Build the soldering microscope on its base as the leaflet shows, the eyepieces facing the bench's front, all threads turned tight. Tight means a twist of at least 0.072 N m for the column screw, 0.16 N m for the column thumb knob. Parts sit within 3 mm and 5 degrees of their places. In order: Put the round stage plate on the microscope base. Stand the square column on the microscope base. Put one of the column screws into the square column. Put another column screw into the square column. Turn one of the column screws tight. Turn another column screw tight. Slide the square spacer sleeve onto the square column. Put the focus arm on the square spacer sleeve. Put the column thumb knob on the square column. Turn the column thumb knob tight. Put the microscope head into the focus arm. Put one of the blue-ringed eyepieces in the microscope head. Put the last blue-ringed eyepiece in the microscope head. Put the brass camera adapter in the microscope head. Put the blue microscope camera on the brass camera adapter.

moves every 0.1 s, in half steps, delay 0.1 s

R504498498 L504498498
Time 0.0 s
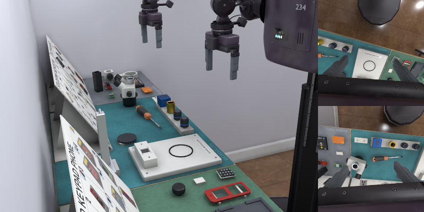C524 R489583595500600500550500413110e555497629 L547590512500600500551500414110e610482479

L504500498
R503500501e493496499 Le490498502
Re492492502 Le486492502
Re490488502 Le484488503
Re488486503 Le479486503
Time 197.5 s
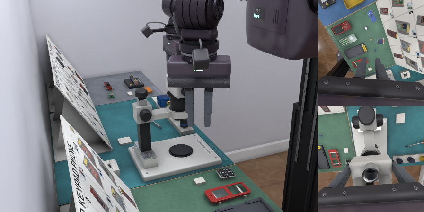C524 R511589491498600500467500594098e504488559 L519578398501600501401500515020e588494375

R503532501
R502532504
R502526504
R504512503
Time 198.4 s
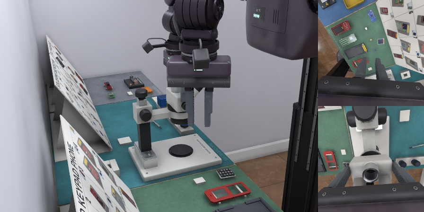C524 R511599490499600499467500594098e501494555 L519578398500600501401500515020e588494375

hold
R501500502
hold
hold
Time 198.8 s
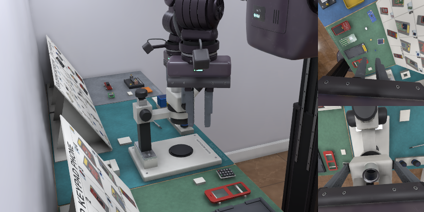C524 R511599490499600500466500594110e501494555 L519578398501600501401500515020e587494375

hold
R502474504e509482505
R502446504500500500460e517468512
R504426503500500500460e520464519
R504420503500500500460e523464520
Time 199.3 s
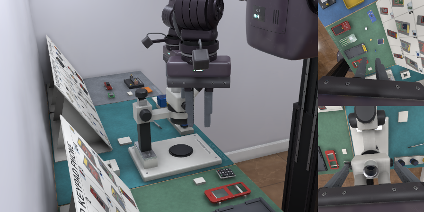C524 R511593490499600499466500594110e502491557 L519578398501600501401500515020e587494375

R504430503
R503446501500500500460
R501470502500500500460
R501490502500500500471
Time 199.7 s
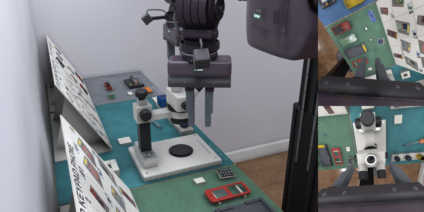C524 R511578491498600499466500594079e507484561 L519578398500600501401500515020e587494375

hold
hold
hold
hold
B497498500
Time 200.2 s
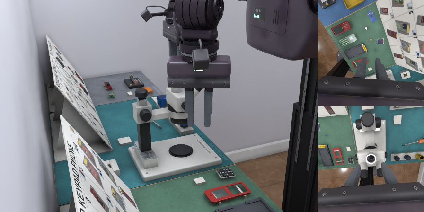C524 R511577491498600499467500594050e507483562 L519578398501600501401500515020e587494375

B488493499
B476487499
B465481499
B456476499
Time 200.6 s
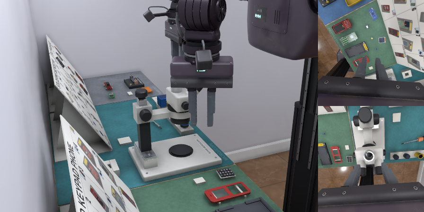C524 R514577494499600500467500594050e512483567 L521579401501600501401501515020e591494380

B450472498
B448472498
B451473499
B457476499
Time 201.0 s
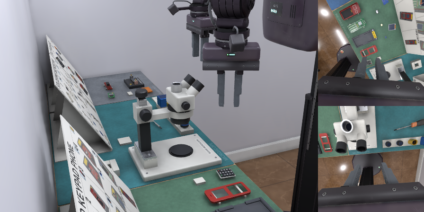C524 R532576515498600499467500594050e528483585 L539577422500600500401500516020e607494398

B465481499
B475487499
B487493500
hold
